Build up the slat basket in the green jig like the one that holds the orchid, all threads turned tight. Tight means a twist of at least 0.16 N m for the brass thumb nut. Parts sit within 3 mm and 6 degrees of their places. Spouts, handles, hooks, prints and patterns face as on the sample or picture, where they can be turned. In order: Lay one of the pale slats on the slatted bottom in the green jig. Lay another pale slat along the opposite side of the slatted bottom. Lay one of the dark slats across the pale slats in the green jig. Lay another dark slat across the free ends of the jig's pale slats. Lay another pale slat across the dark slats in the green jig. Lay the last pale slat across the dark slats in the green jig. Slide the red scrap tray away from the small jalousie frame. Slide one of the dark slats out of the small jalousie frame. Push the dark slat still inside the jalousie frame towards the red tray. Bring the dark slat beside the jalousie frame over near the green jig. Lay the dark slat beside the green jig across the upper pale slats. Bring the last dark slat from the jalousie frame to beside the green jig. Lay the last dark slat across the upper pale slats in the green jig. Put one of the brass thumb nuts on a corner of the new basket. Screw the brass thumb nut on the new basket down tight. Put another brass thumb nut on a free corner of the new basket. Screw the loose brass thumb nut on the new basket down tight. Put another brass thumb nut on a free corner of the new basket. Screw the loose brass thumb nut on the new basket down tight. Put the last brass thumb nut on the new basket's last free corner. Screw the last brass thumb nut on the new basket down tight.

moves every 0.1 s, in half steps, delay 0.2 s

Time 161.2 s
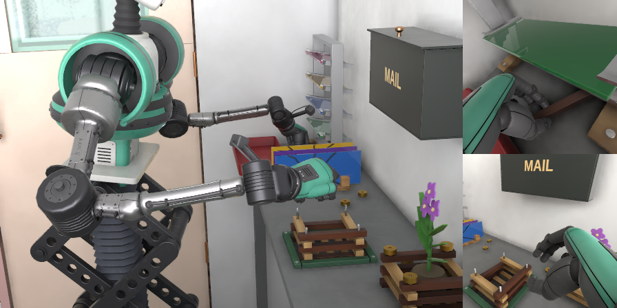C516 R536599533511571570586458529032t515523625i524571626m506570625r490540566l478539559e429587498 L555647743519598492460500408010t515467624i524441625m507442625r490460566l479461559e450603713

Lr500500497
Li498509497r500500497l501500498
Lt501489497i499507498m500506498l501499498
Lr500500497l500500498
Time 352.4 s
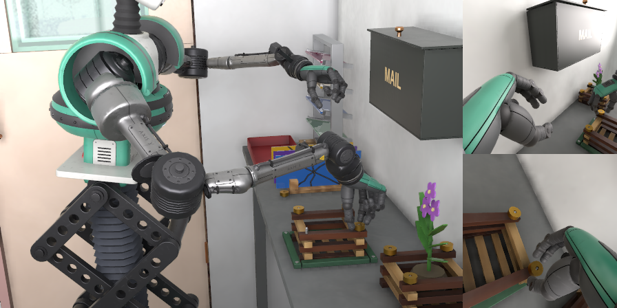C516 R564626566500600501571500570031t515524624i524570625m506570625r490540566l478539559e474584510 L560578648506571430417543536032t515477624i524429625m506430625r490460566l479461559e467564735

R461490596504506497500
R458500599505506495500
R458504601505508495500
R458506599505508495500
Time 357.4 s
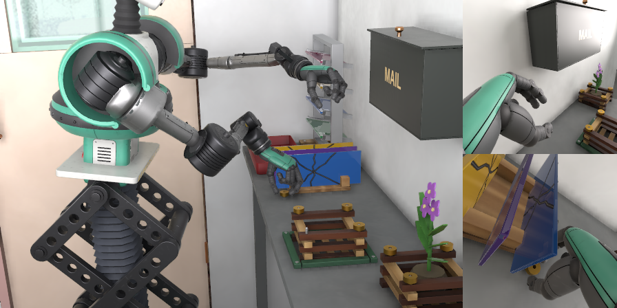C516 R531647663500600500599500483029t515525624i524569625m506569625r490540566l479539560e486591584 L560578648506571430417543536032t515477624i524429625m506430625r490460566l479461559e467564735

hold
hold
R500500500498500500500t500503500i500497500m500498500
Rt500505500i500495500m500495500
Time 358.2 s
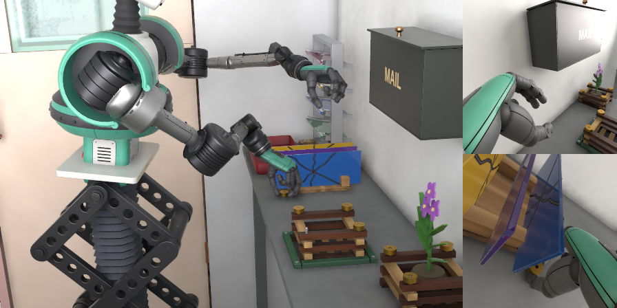C516 R531648664500600499599500483021t515528625i524564626m506564625r490540566l479539560e486591585 L560578648506571430417543536032t515477624i524429625m506430625r490460566l479461559e467564735

Rm500495500
Rt500502500i499497500m501500500
Rt500508498i499495499m500499499r500500499l500500499
Rt501512497i499494498m500498498r500500497l501500497
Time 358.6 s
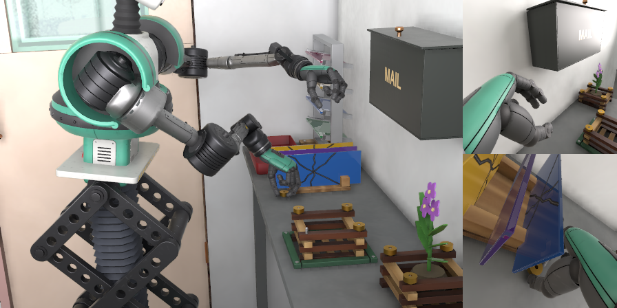C516 R531648663500600499599500483019t515528625i524563626m506561626r490540566l479539560e486591585 L560578648506571430417543536032t515477624i524429625m506430625r490460566l479461559e467564735

Rt501514497i499493498m499495498
Rr500500497
Ri499493498m500495498r500500497l501500497
hold
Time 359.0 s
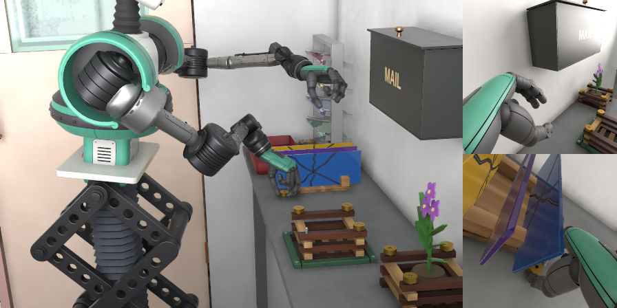C516 R531648663500600499599500483017t515530625i524563626m506560625r490540563l479539557e486591585 L560578648506571430417543536032t515477624i524429625m506430625r490460566l479461559e467564735

Rr500500497
Rr500501497l500500498
hold
hold
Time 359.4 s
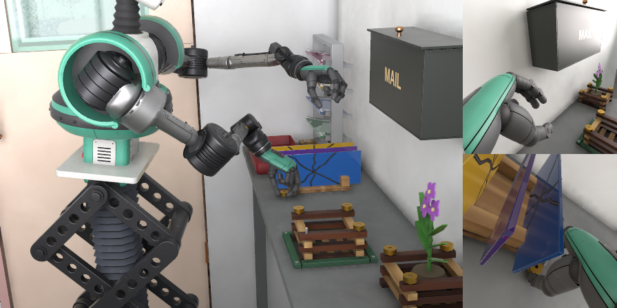C516 R531648663500600499599500483016t515530625i524563626m506560625r490540560l479539554e486591585 L560578648506571430417543536032t515477624i524429625m506430625r490460566l479461559e467564735

R498496498t501510497m500496498r500501498l500501498
R498488498502500498500t501509497r500501498
R499476496i499494498r500501498
R497462492500498500500m499497499l500501499
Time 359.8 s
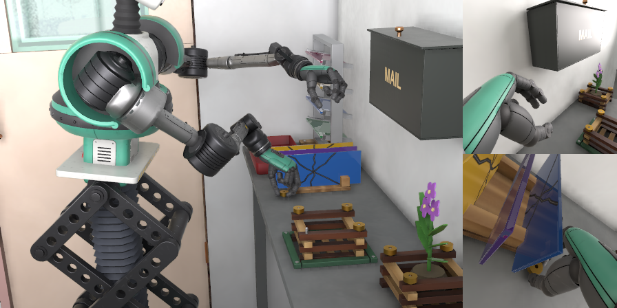C516 R531647663500600500599500483017t515530625i524563626m507560625r490541558l479540552e486591584 L560578648506571430417543536032t515477624i524429625m506430625r490460566l479461559e467564735

R499438480500490500500r500501499e538476461
R501416466500478500500t502509498i499495499l500501500
R507418444500460502500
R516432427500446502500l500501500
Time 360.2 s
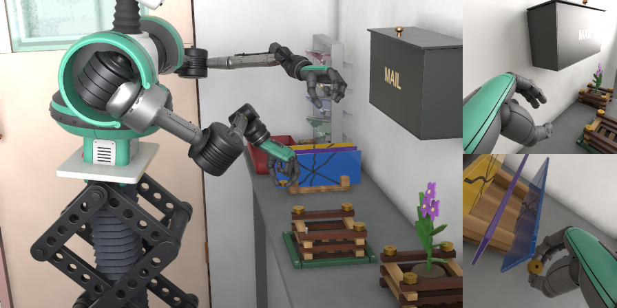C516 R531635659501600500600499491017t515530624i524563626m506560625r490542556l478541551e492588576 L560578649506571430417543536032t515477624i524429625m506430625r490460566l479461559e467564735

R524452412498440500500t501508498
R529470405498438500500
R533486402500436502500
R531496401500438502500
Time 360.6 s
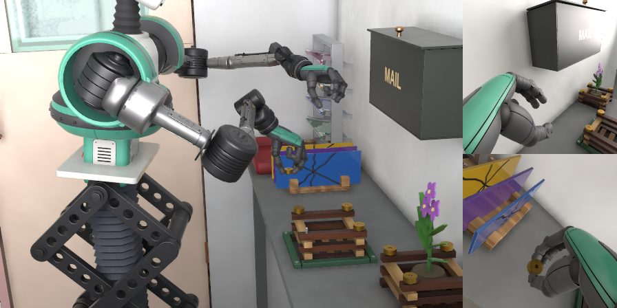C516 R535625642501600499595500532017t515530624i524563626m506560625r490542556l478542551e497584550 L560578648506571430417543536032t515477624i524429625m506430625r490460566l479461559e467564735

R528500399500438500500
R522500398500438500500
R518500397502438500500e468454405
R512500397502438502500e466456419
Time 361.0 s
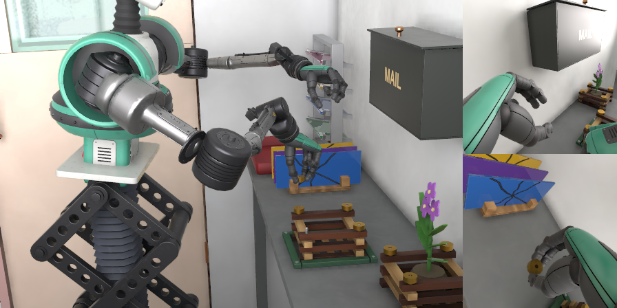C516 R541624621500600499570501571017t515530624i524563626m506560625r490542556l478542551e492577525 L560578648506571430417543536032t515477624i524429625m506430625r490460566l479461559e467564735

R504500394500440502500
R496500395500440502500
R492500396500438502500
R488500395500438502500
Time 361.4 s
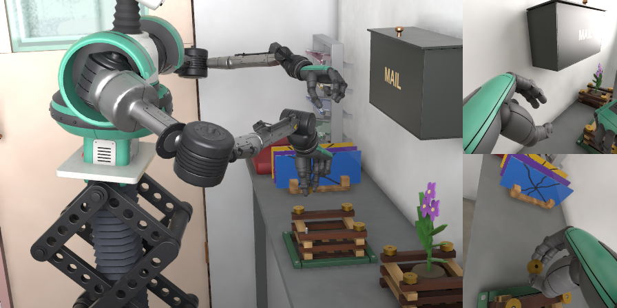C516 R542624599500600499533501594017t515530624i524563626m506560625r490542556l478542551e484570510 L560578648506571430417543536032t515477624i524429625m506430625r490460566l479461559e467564735

R485502397500438502500
R484502397500438502500
R485504401500438502500
R486506407500444502500t500508498i499494498m501498499
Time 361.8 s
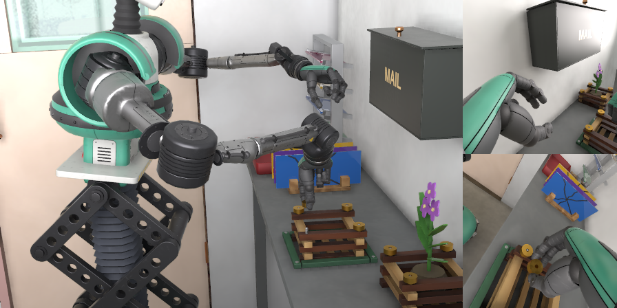C516 R539624577501600500488500599017t515530624i524563626m506560625r490542556l478542551e479568504 L560578648506571430417543536032t515477624i524429625m506430625r490460566l479461559e467564735

R489510430500456502500e504492499
R492512455497470504500
R497510479498484502500
hold
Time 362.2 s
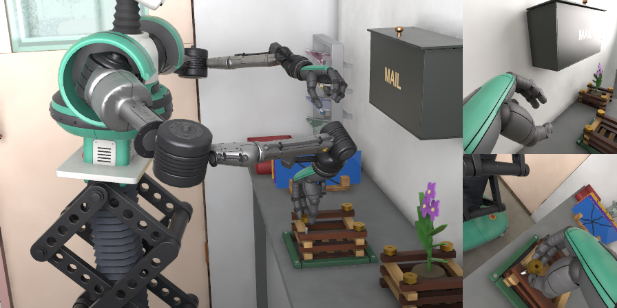C516 R537626562500600501457500590017t515530624i524563626m507561625r490542556l478542551e478567503 L560578648506571430417543536032t515477624i524429625m506430625r490460566l479461559e467564735

hold
R498500500498500502500
hold
hold
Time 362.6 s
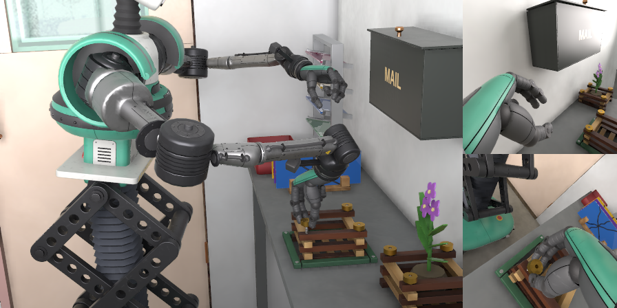C516 R536627561500600500455500589017t515530624i524563626m507561625r490542556l478542551e479567503 L560578648506571430417543536032t515477624i524429625m506430625r490460566l479461559e467564735

hold
R501500504
R503504506500502502500
R503508504
R500510502
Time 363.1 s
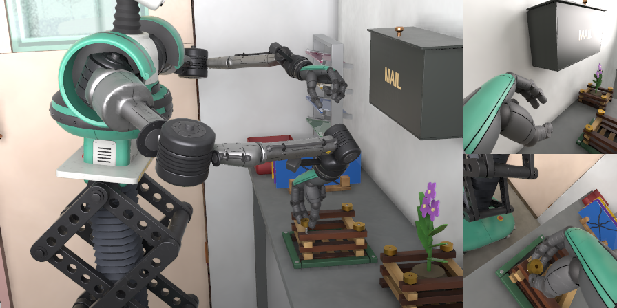C516 R537627562499600499455500589017t515530624i524563626m507561625r490542556l478542551e479567504 L560578648506571430417543536032t515477624i524429625m506430625r490460566l479461559e467564735

R498510500
R498510498
R500510498
R500508500
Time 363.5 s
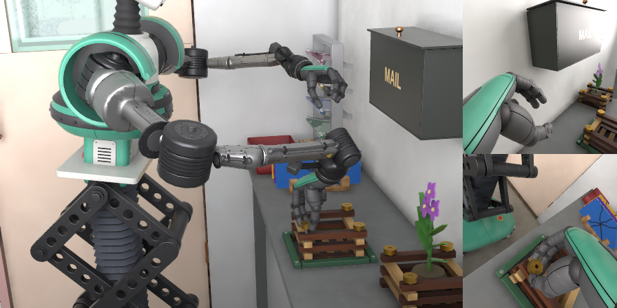C516 R537629562499600499456500590017t515530624i524563626m507561625r490542556l478542551e479568505 L560578648506571430417543536032t515477624i524429625m506430625r490460566l479461559e467564735

R500504500
hold
hold
R500502500500532498500t502510498i499494498m499496499
R500502498500568498500i499493498
